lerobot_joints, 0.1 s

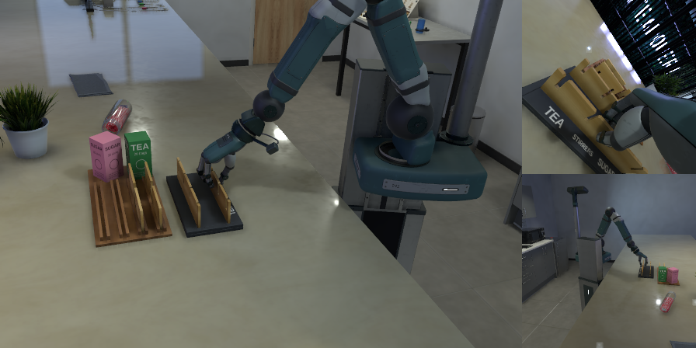R joints 83 18 132 -11 -18, 122 -469 1065, -17 -11 -98, 36 -93 4, 10, tips 15 34 125, 24 59 126, 7 59 126. Torso joints 763. Base. Camera 1255 -344 1712, -88 -1 -48, -4 100 5
{"j1.pos": 83.0, "j2.pos": 18.1, "j3.pos": 132.2, "j4.pos": -11.0, "j5.pos": -17.7, "grip.pos": 10, "thumb_x.pos": 14.9, "thumb_y.pos": 34.1, "thumb_z.pos": 124.8, "index_x.pos": 24.0, "index_y.pos": 58.6, "index_z.pos": 126.0, "middle_x.pos": 6.5, "middle_y.pos": 58.7, "middle_z.pos": 125.9, "t1.pos": 762.8, "forward.pos": 0.0, "left.pos": 0.0, "turn_left.pos": 0.0}

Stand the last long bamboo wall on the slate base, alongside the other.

{"j1.pos": 82.9, "j2.pos": 18.1, "j3.pos": 132.2, "j4.pos": -11.0, "j5.pos": -17.7, "grip.pos": 18, "thumb_x.pos": 14.9, "thumb_y.pos": 30.6, "thumb_z.pos": 124.4, "index_x.pos": 24.0, "index_y.pos": 62.3, "index_z.pos": 126.0, "middle_x.pos": 6.5, "middle_y.pos": 63.0, "middle_z.pos": 125.0, "t1.pos": 762.8, "forward.pos": 0.0, "left.pos": 0.0, "turn_left.pos": 0.0}
